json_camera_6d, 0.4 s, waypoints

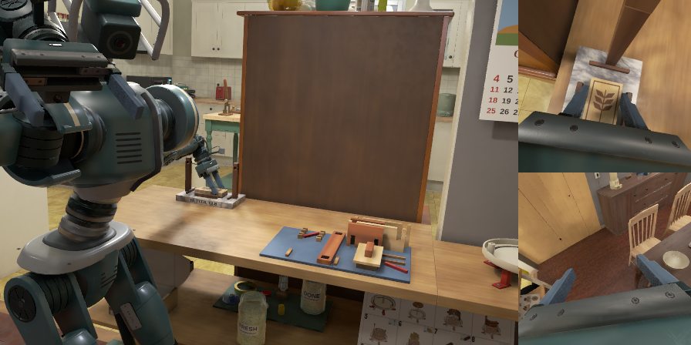R -199 -73 517, 61 65 -46, -69 15 -71, 110. L -166 68 1792, 45 89 3, -33 20 -92, 56. Base. Camera 1324, 5 -97 -22
{"right": {"position": [-0.199, -0.073, 0.517], "rotation": [0.390, -0.750, -0.535, -0.690, 0.147, -0.709], "gripper": 0.110}, "left": {"position": [-0.166, 0.068, 1.792], "rotation": [0.833, -0.402, -0.380, -0.327, 0.196, -0.924], "gripper": 0.056}, "base": [0.000, 0.000, 0.000]}

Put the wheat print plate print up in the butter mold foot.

{"right": {"position": [-0.199, -0.073, 0.517], "rotation": [0.390, -0.750, -0.535, -0.690, 0.146, -0.709], "gripper": 0.110}, "left": {"position": [-0.166, 0.069, 1.793], "rotation": [0.833, -0.402, -0.380, -0.327, 0.196, -0.924], "gripper": 0.071}, "base": [0.000, 0.000, 0.000]}
